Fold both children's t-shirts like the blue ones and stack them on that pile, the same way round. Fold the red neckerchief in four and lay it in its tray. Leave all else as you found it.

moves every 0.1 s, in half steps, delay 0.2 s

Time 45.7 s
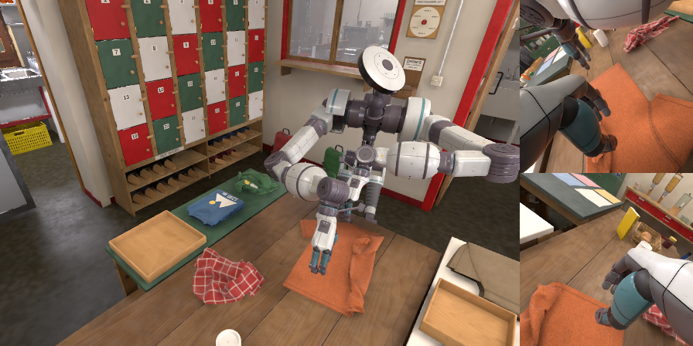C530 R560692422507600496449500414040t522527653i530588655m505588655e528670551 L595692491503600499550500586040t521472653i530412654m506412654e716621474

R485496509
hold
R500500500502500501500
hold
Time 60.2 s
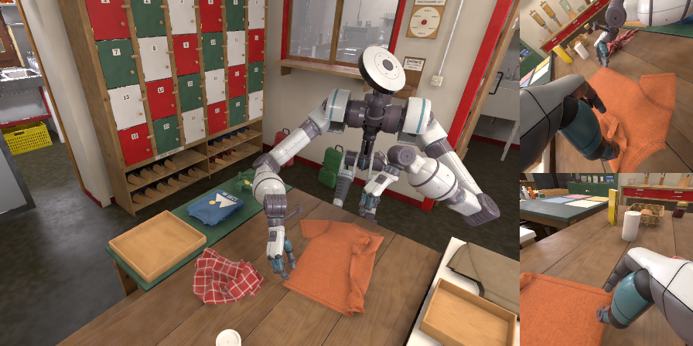C530 R534716434543587475450500413018t521531653i523585654m509554593e514690585 L620687493500600500576500564042t521484653i522398655m508446593e736691496

L423514521500484500500t500492500i500505500
L424516524500486500500t500497500i501504500e408510495
L427518523498486499500t500497500i500502500
L430518522497484501500t501497499i501507499m500500499
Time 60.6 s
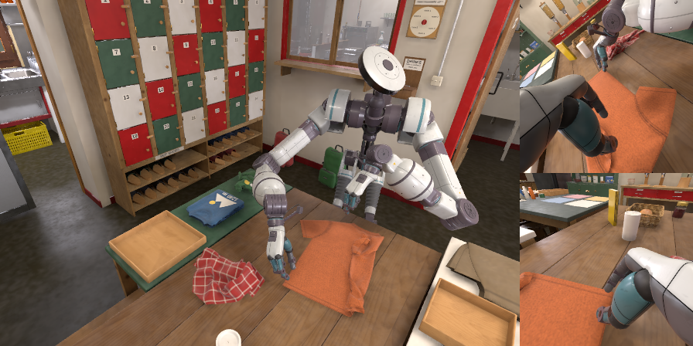C530 R534716434543587475450500413018t521531653i523585654m509554593e514690585 L601690498500600500567500574023t521473653i522412655m508446593e714696494

L431518523497484501500t500499500i500501500
L431520523500484500500
L433522524500484500500
L435526524497488501500e436496507
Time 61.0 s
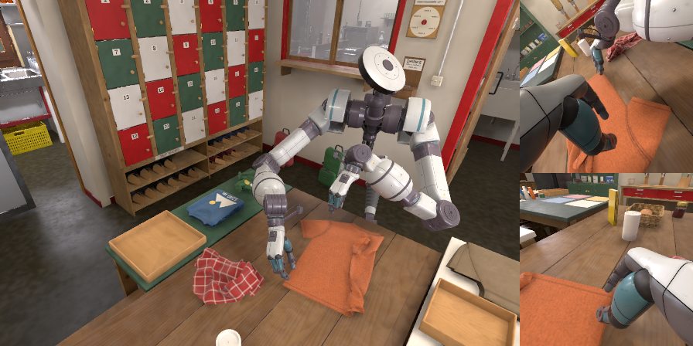C530 R534716434543587475450500413018t521531653i523585654m509554593e514690585 L586694503500600500559500581018t522469653i523416654m508446593e696698495

L436530522497492501500e453472488
L439536520t500499500e465456476
L443550521e474454476
L448558519e477454477
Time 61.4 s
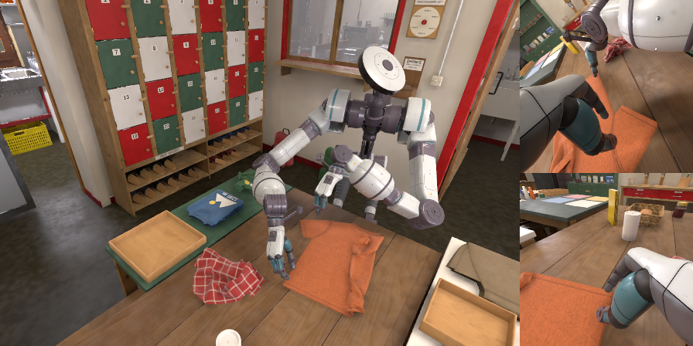C530 R533716434543587475450500413018t521531653i523585654m509554593e514690585 L572700508501600499551501586020t522470653i523414655m508446592e682697496

L453556517e480458481
L464548513e482478492
L476534509e488498502
L489520506
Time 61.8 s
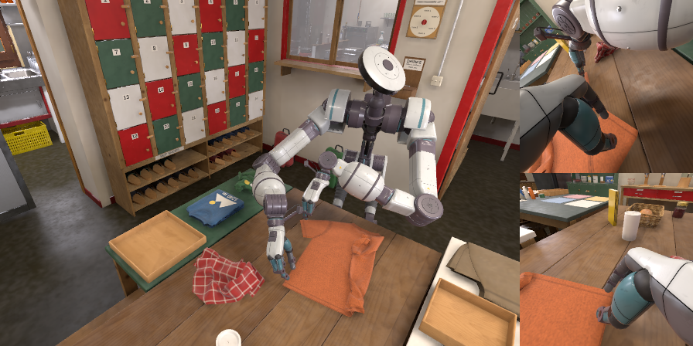C530 R534716434543587475450500413018t521531653i523585654m509554593e514690585 L561711512501600499550501586019t522470653i523414655m508446592e676687492

L495508502
hold
hold
hold
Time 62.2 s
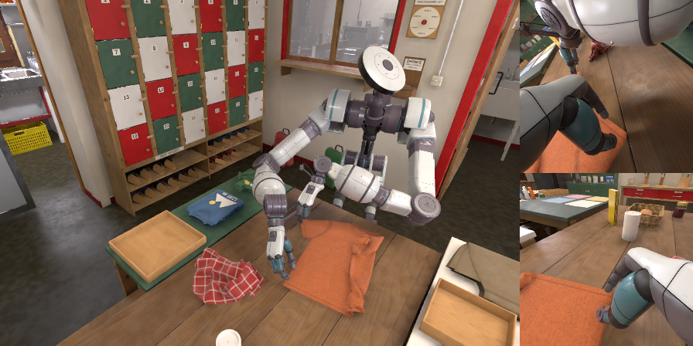C530 R534716434543587475450500413018t521531653i523585654m509554593e514690585 L557716513500600499551501586019t522470653i523414655m508446592e674687492

R500504500 L502502501
R499514497 L504510502
R498522495 L508520501
R498526495 L508524501
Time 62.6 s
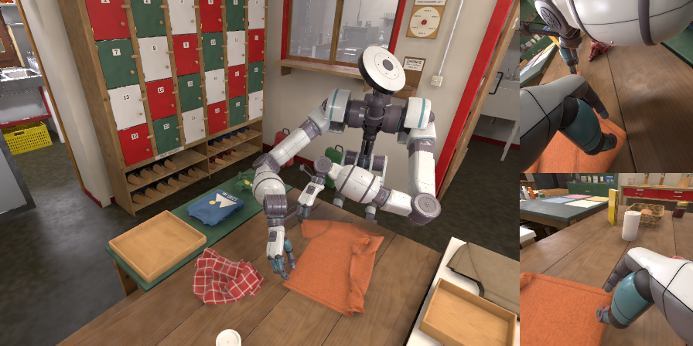C530 R533716434543587475450500413018t521531653i523585654m509554593e514690585 L557716513500600499551501586019t522470653i523414655m508446592e674687492

R497522497 L507520503
R499514497 L504512502
R501506498 L502508501
R503506499 L500506500
